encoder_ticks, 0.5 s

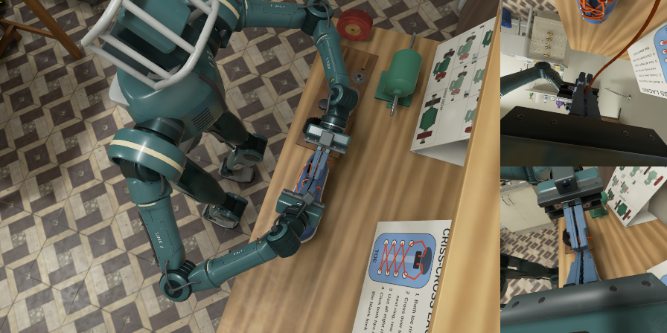R joints 37 49 -30 112 -76 68 -46, 438 -113 231, 10 86 -50, 100 -9 4, 3. L joints 67 29 -71 99 -67 42 133, 439 -92 252, -6 -93 -36, 100 -8 3, 3. Torso joints 407. Base. Camera 471 -415 1252, -19 28 -94, 94 32 -10
2468,2603,1707,3317,1185,2824,1522,3,2812,2379,1242,3179,1289,2525,3566,3,407,0,0,2048

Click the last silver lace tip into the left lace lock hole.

2468,2611,1716,3317,1196,2829,1518,18,2812,2379,1242,3179,1289,2525,3566,0,407,0,0,2048
